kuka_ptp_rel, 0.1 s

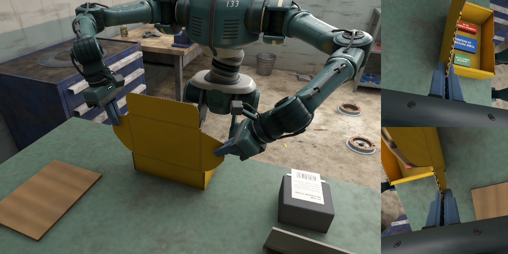R joints 91 33 -96 75 103 -80 -48, 548 -155 189, -5 21 -98, 100 -3 -6, 2. L joints 85 42 -100 69 138 -65 -80, 551 162 170, -5 -71 -70, -100 2 5, 2. Torso joints 454. Base. Camera 1074 291 592, -78 -31 -55, -37 93 0

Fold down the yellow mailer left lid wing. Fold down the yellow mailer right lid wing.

R: PTP_REL {A1 0.25, A2 0.66, A3 -0.27, A4 1.53, A5 -0.50, A6 0.73, A7 3.32}
R: GRIP(0.0)
L: PTP_REL {A1 0.86, A2 1.56, A3 -1.27, A4 3.22, A5 -0.23, A6 3.19, A7 2.79}
L: GRIP(0.2)
